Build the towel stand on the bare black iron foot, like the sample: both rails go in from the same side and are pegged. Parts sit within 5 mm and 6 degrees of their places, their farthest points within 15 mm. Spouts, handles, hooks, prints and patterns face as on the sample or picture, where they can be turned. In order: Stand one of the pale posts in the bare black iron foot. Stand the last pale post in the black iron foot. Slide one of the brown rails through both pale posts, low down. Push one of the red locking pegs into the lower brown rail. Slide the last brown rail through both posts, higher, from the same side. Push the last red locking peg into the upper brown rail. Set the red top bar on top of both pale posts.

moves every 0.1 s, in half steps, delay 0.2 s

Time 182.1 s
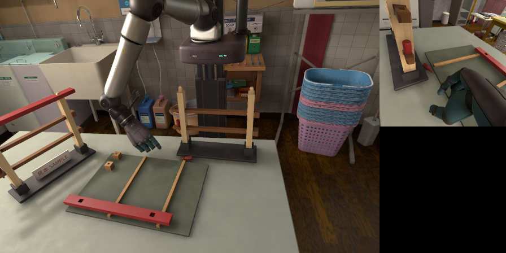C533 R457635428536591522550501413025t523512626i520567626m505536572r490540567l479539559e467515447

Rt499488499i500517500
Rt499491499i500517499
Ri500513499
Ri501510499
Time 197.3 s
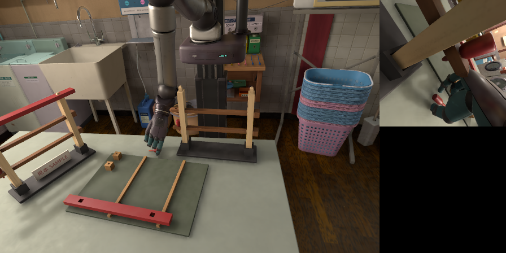C533 R456641431465594502494500400011t521526625i521567625m505536572r490540567l479539559e480506444

Rt503510500
Rt504505499
Rt505504499
Rt506504499i499497499
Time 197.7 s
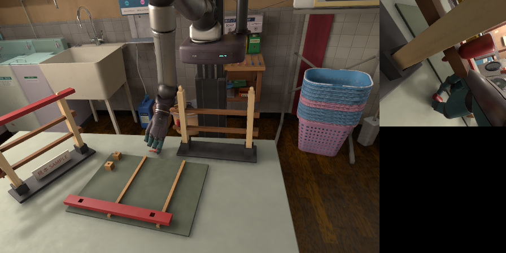C533 R456641431465594502494500400000t522533626i521561626m505536572r490540567l479539559e480506444

Rt506503499i499496499
Ri499495498
Ri500494498
Ri500494498
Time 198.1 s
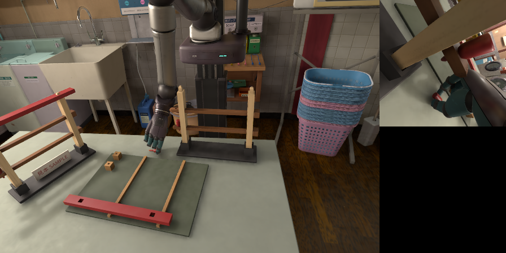C533 R456641431465594502494500400000t524534625i521560626m505536572r490540567l479539559e480506444

Rt503504499
Rt502504499i501495499
Rt501504499i501496499
hold
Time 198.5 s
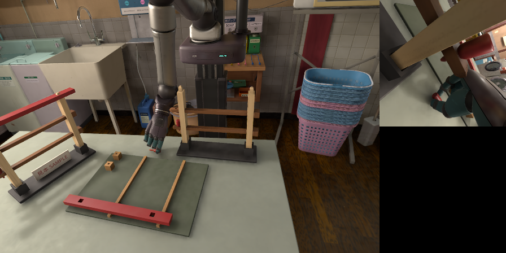C533 R456641431465594502494500400000t525533625i521559625m505536572r490540567l479539559e480505444

Rt500504499i500497499
Ri499497499
Rt500504499i498497499
R500500504i497497499
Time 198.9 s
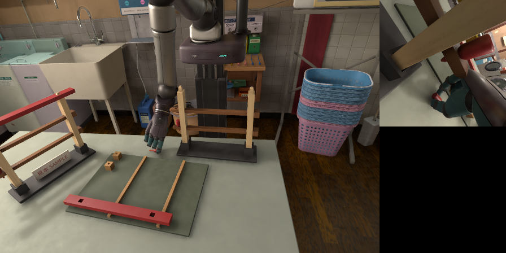C533 R456641431465594502494500400000t524533625i522559625m505536572r490540567l479539559e480506444

R499496503
R499484503
R501470502t501504499i501497499
R501454502i503496499
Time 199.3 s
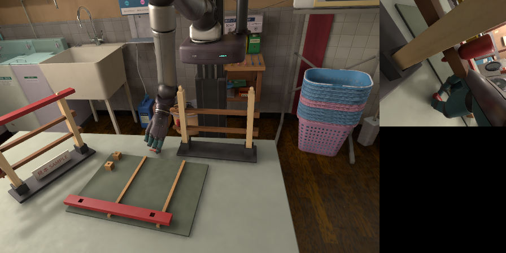C533 R456641431465594502494500400000t524534625i519560625m505536572r490540567l479539559e480505444

R501444502
R499446503i503496499
R501458502
R500474500i500496499
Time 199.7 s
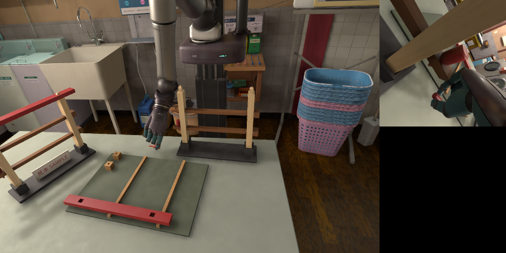C533 R456635431465594502494499400000t524534625i522559625m505536572r490540567l479539559e481499446

R500488500
hold
hold
R502492504498502495500
